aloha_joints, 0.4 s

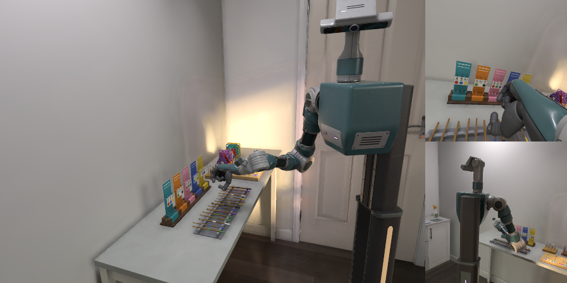R joints 0 29 -29 124 -32 -81 92, 490 -191 144, 53 0 -85, 58 -73 36, 14, tips 17 26 107, 17 67 108, 6 44 74, -10 40 66, -21 39 59. Torso joints 792. Base. Camera 523 851 625, -3 -96 -26, -100 4 -5
[-0.007, 0.507, -0.512, 2.171, -0.552, -1.422, 1.598, 0.15, 0.017, 0.026, 0.107, 0.017, 0.067, 0.108, 0.006, 0.044, 0.074, -0.010, 0.040, 0.066, -0.021, 0.039, 0.059, 0.792, 0.000, 0.000, 0.000]

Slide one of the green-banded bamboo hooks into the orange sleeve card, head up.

[0.202, 0.635, -0.597, 2.122, -0.061, -1.332, 1.175, 0.12, 0.017, 0.028, 0.106, 0.017, 0.064, 0.108, 0.005, 0.044, 0.074, -0.010, 0.040, 0.066, -0.022, 0.039, 0.059, 0.793, 0.000, 0.000, 0.000]
